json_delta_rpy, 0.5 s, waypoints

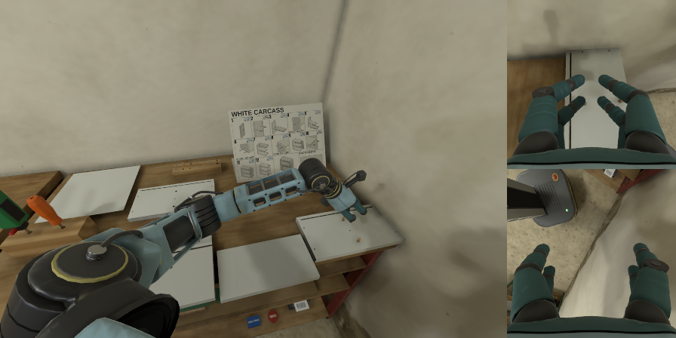R 346 -228 191, 0 0 -100, 97 -24 0, 112, tips 19 -66 131, 19 66 131, -19 66 131, -19 -66 131. L 624 34 95, 50 -52 -69, -72 -70 0, 18, tips 19 17 131, 19 -17 131, -19 -17 131, -19 17 131. Base. Head 37 38. Camera 123 51 554, 63 47 -61, 60 -80 0

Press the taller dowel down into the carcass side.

{"right": {"position": {"x": 0.3, "y": -0.2, "z": -0.2}, "thumb": {"thumb_x": 0.0, "thumb_y": -0.4, "thumb_z": 0.1}, "index": {"index_x": 0.0, "index_y": 0.4, "index_z": -0.2}, "middle": {"middle_x": 0.0, "middle_y": 0.5, "middle_z": -0.2}, "ring": {"ring_x": 0.0, "ring_y": -0.4, "ring_z": -0.2}}, "left": {"position": {"x": 0.1, "y": -2.9, "z": -5.5}, "rotation": {"roll": 3.9, "pitch": 4.0, "yaw": -0.3}, "grip": 0.15, "thumb": {"thumb_x": 0.0, "thumb_y": -0.5, "thumb_z": 0.1}, "index": {"index_x": 0.0, "index_y": 0.1, "index_z": 0.8}, "middle": {"middle_x": 0.0, "middle_y": -0.4, "middle_z": 0.1}, "ring": {"ring_x": 0.0, "ring_y": -0.4, "ring_z": 0.2}}, "base": {"forward": -0.5, "left": 0.3, "turn_left": 0.0}}
